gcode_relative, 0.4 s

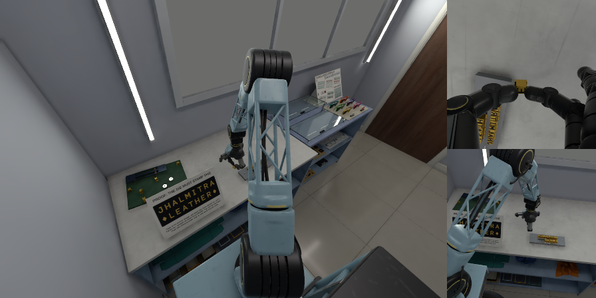R 615 -283 878, 0 0 -100, 98 22 0, 8, tips 0 -17 158, 30 95 176, 0 14 161, -30 95 176. Base. Camera 11 161 1731, 62 -37 -69, -52 -86 0

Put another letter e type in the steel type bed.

G91 G1 X-47.4 Y-90.6 Z-7.6 A0.3 B-0.2 C-7.3 S0.0
